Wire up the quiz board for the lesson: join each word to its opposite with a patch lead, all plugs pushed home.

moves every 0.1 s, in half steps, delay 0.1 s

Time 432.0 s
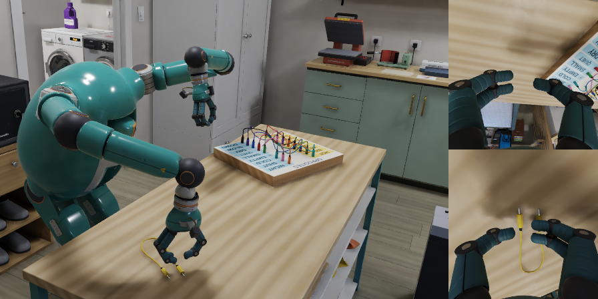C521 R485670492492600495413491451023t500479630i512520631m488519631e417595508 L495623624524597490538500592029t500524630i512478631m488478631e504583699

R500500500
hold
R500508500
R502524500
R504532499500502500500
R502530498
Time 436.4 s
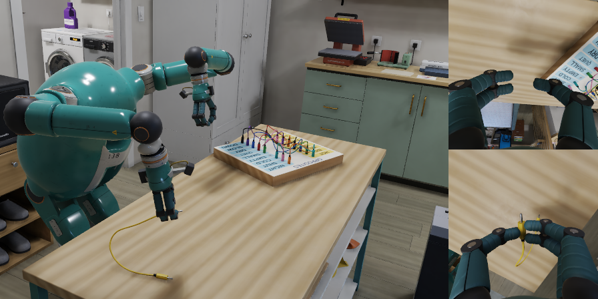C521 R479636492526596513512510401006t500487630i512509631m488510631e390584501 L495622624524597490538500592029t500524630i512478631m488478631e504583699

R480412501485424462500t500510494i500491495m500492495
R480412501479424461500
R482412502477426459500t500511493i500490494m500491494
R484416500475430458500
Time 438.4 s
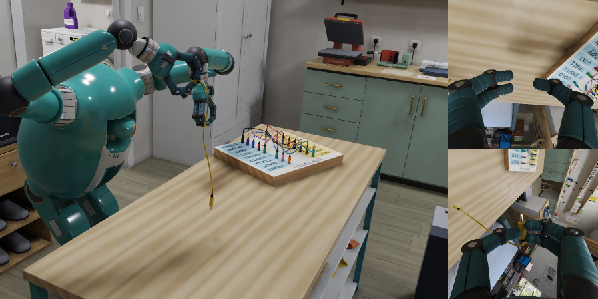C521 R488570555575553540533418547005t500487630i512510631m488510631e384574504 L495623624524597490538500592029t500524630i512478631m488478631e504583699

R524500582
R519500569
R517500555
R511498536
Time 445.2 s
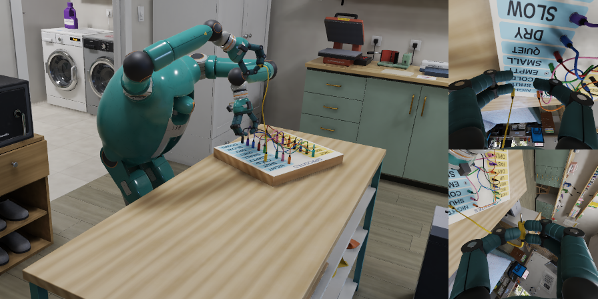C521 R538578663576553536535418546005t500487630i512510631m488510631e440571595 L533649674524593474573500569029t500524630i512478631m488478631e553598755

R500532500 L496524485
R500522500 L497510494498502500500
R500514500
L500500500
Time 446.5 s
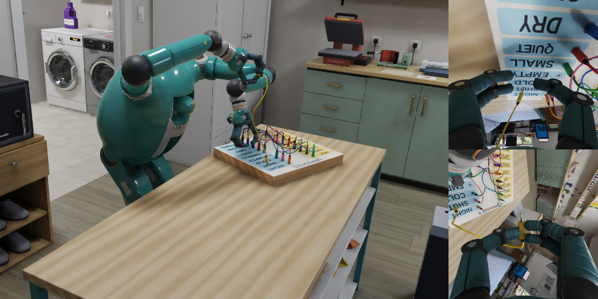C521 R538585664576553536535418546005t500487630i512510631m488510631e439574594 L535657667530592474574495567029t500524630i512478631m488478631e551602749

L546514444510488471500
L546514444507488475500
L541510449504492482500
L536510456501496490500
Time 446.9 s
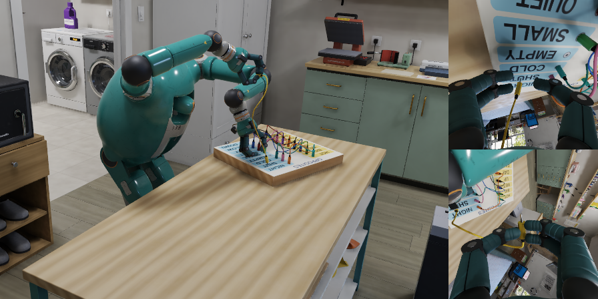C521 R538585663576553536535418546005t500487630i512510631m488510631e439574594 L545659655549586484565476572029t500524630i512478631m488478631e544602733

L531508464
L524506473
L512502483
L505500495
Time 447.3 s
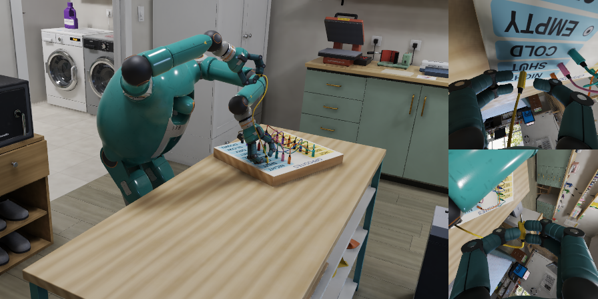C521 R538585663576553536535418546005t500487630i512510631m488510631e439574594 L552661647553584486562473573029t500524630i512478631m488478631e540603727

hold
hold
hold
Lt500495500i500505500m500505500
L498500498
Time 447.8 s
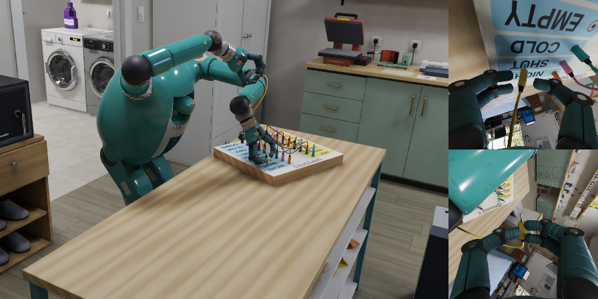C521 R538585663576553537535418546005t500487630i512510631m488510631e439574594 L552661647553584486562473573029t500524630i512478631m488478631e540604727

Li500505500m500505500
Lt500497500i500505500m500505500
Lt500498500i500505500m500505500
Lt500497500i500505500m500505500
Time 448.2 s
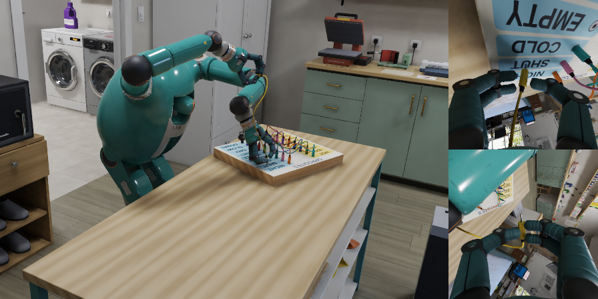C521 R538585663576553537535418546005t500487630i512510631m488510631e439574594 L552661646553584486562473573019t500519630i512483631m488483631e539604727

Lt500497500i500505500m500505500
Lt500496500i500505500m500505500
Lt500496500i500505500m500505500
Lt500496500i500505500m500505500
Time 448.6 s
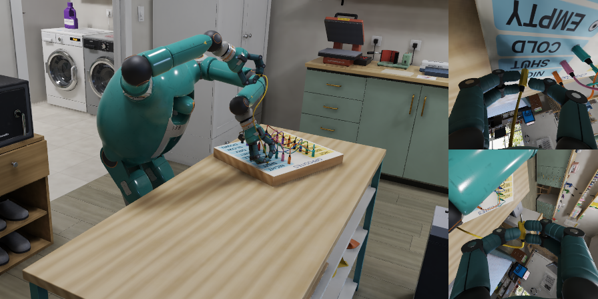C521 R538585663576553537535418546005t500487630i512510631m488510631e439574594 L552661646553584486562473573010t500515630i512489631m488488631e539604727

Lt500500499i500501500m500505500
Lt500500499i500501499m500500499
Lt500497498i500503498m500501499
Lt500494497i500505497m500502498
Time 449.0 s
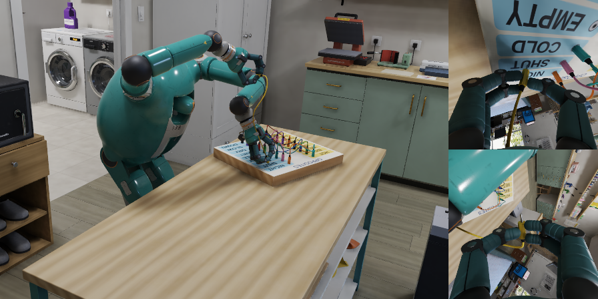C521 R538585663576553537535418546005t500487630i512510631m488510631e439574594 L552661646553584486562473573005t500514630i512490632m488493631e539604727

Lt500493496i500506497m500504498
Lm500503498
L500496502t500495498m500501500
R499500492 L495486507499502504500e507484509
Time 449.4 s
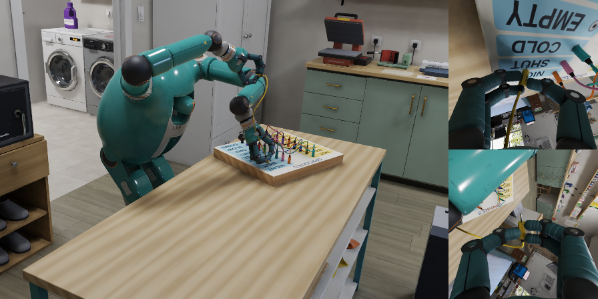C521 R538585663576553537535418546005t500487630i512510631m488510631e439574594 L552661646553584486562473573003t500513629i512490631m488495629e539604727

R497498479 L486474516497504508500
R493492461 L466476540492504517500
R493486445 L447484562489506525500
R493482430 L444472569486510532500
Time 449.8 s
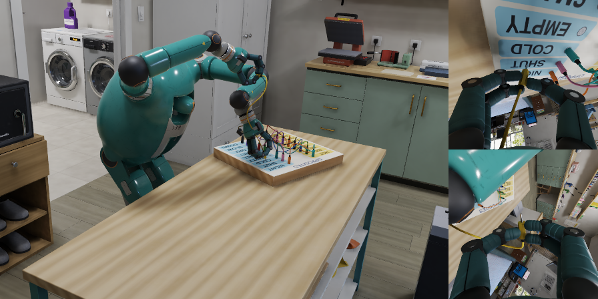C521 R538585659576553537535418546005t500487630i512510631m488510631e435574593 L548657650547586482566480573003t500512630i512490632m488495629e543601732

R491480418 L453450562483512540500t500495497i500508496m500501499
R490482406 L481426538480512544500m500502499
R489486398 L506410513478512544500t500494496i500509495
R488492392 L527404495478512544500t500493496m500503499
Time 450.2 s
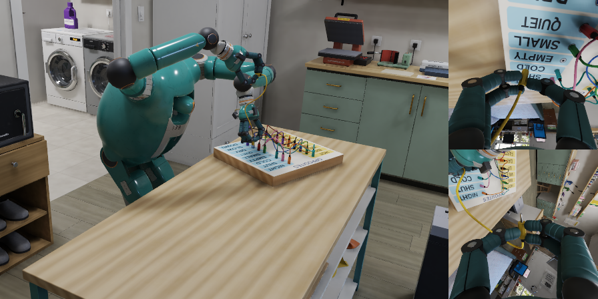C521 R536581642577553537535418545005t500487630i512510631m488510631e427576592 L539647663521592467573508568003t500512630i512490632m488495629e552600751

R488502392498500502500 L536404489478512544500m500502499
R487520397491502505500e476502501 L543406483476514543500i500510495
R488542410483506510500 L543410479474512541500t500495498i500508496m500499501
R490566436474510515500 L543410477477510539500t500495497i500509495
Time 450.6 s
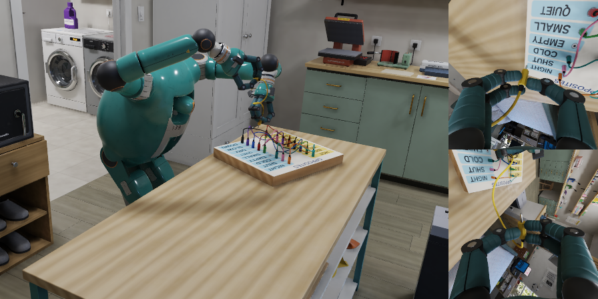C521 R534580621576554536536419546005t500487630i512510631m488510631e420578592 L543628661492588453572537558002t500512630i512490632m488496629e554600759

R494586467469512518500 L537412477479510534500e494484471
R498594502465514520500 L525422477485508524500t500496498e490476466
R503592525463514521500 L513434478487504519500m500500499e490478466
R509586541461514521500 L500454482492504511500e489486474
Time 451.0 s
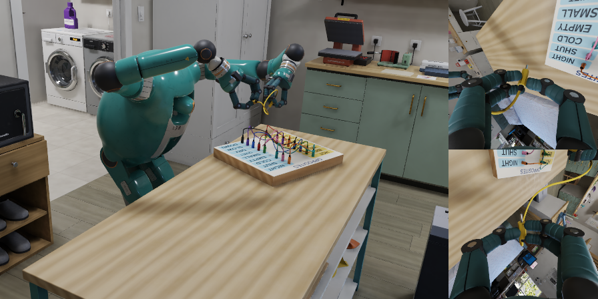C521 R532599610570570515550437559005t500487630i512510631m488510631e419579591 L552607655463572441562566543003t500512630i512490632m488496630e553597754

R512586550461516521500 L496476487495502505500e496488485
R515578556461516519500e592502506 L497488494e499494496
R518578563461514519500 L498498498
R521570567461514517500
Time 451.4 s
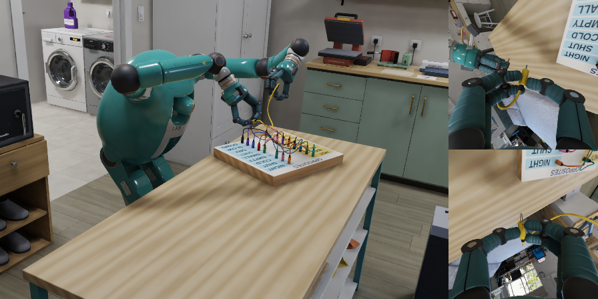C521 R534619620558580486565465568005t500487630i512510631m488510631e434580592 L551600652458567439558571539003t500512630i512490632m488496629e551595750

R521574569464514515500
R525574572468512514500 L502500500
R529574572472510512500 L500500500500500502500
R531570571483506508500e606526566
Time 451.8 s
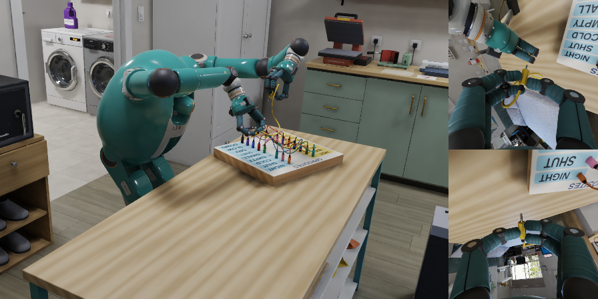C521 R538634634546579459574491567005t500487630i512510631m488510631e463584600 L551600652458567439558571539003t500512630i512490632m488496629e551595750

R532568567491502505500 L500500500
R529564556
R526564544
R522560529
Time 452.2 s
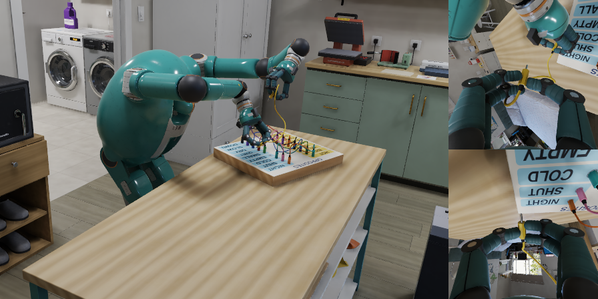C521 R544647646542577451576500565005t500487630i512510631m488510631e482591613 L551600652458567439558572539003t500512630i512490632m488496629e551595750

R515554520
R507544511
R501536504 Lt500495497i500507497m500501500
R502524500
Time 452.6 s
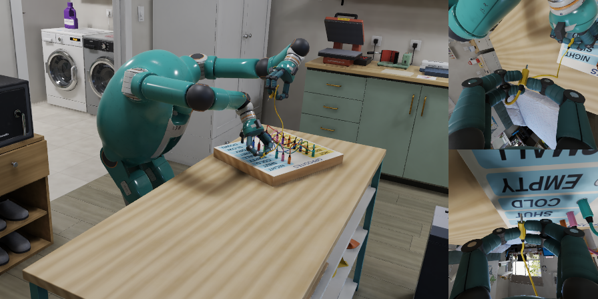C521 R548661653542577451576500565005t500487630i512510631m488510631e487598618 L551600652458567439558572539003t500512630i512490632m488496629e551595750

R502514500
R500506500
hold
hold
